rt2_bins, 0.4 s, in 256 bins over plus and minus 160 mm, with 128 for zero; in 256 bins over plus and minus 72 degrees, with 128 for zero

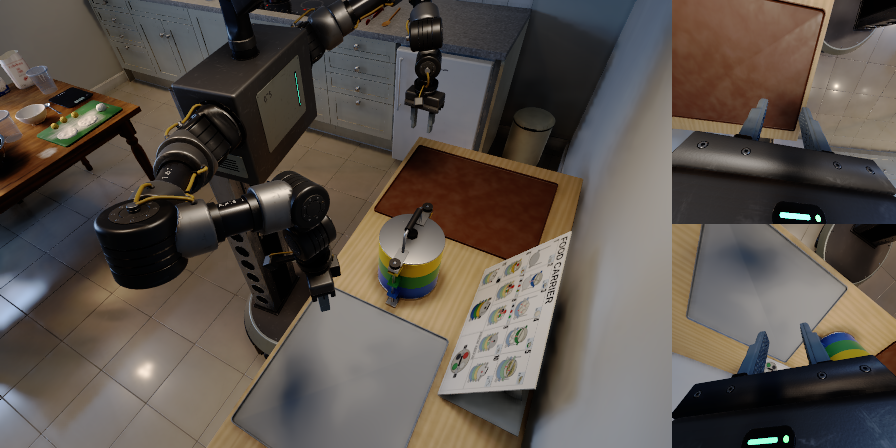R 405 -393 291, 1 0 -100, -62 79 0, 45. L 438 297 279, 0 0 -100, -98 20 0, 45. Base. Camera 655 -761 1013, -31 59 -75, 91 40 -7

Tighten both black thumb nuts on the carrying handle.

0 127 126 128 128 128 128 151 106 186 136 128 128 132 151 128 128 128
